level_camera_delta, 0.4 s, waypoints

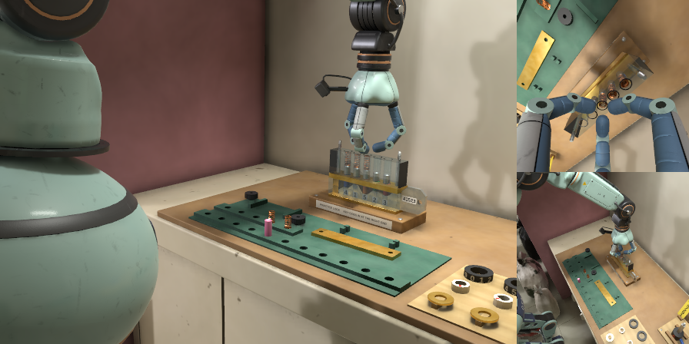R 205 219 963, -1 100 -1, 54 1 84, 17, tips 0 -19 132, 14 8 132, -13 7 132. Base. Camera 341, 0 26 97, 100 -1 0

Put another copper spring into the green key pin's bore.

R462492485500486499516t500494500i507504500m492505500 B500500500
